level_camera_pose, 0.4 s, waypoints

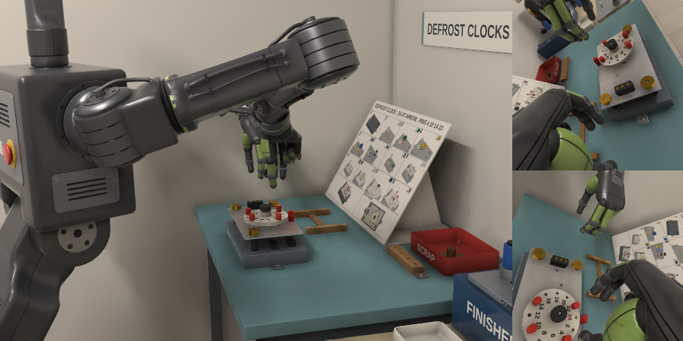R 32 345 1327, 3 100 3, 21 -4 98, 47, tips 15 16 124, 24 78 125, 6 77 125, -10 41 64, -22 40 58. L -8 384 1552, 1 100 0, -49 0 87, 47, tips 15 -16 124, 23 -78 126, 6 -78 125, -10 -41 66, -22 -39 60. Base. Camera 514, -1 24 97, 100 3 0
R508586582503600503521496598047t500500500i500500500m500500500r500500500l500500500 L498596638501600500451500587047t500500500i500500500m500500500r500500500l500500500 B500500500

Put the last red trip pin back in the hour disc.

R505585558501600501521498598046t500499500m500499500r500499501l501499502 L498596638501600500451500587048
